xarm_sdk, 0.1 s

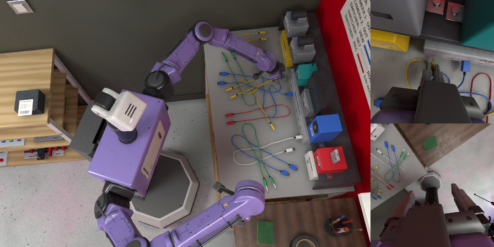R 490 -115 437, 0 0 -100, 0 -100 0, 94. L 543 618 39, 49 20 -85, 38 -93 0, 10. Base. Camera 423 -266 1528, -17 32 -93, 95 31 -7
right.set_servo_cartesian([489.8, -114.7, 436.6, -180.0, 0.0, -0.1])
right.set_gripper_position(850)
left.set_servo_cartesian([543.4, 617.7, 39.2, 179.9, -32.0, 22.3])
left.set_gripper_position(87)
base.move(0.0, 0.0, 0.0)

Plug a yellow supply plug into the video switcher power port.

right.set_servo_cartesian([489.7, -114.9, 436.6, -180.0, -0.1, -0.1])
left.set_servo_cartesian([544.6, 618.0, 38.9, 179.9, -32.0, 22.9])
left.set_gripper_position(0)
base.move(0.2, 0.0, 0.0)
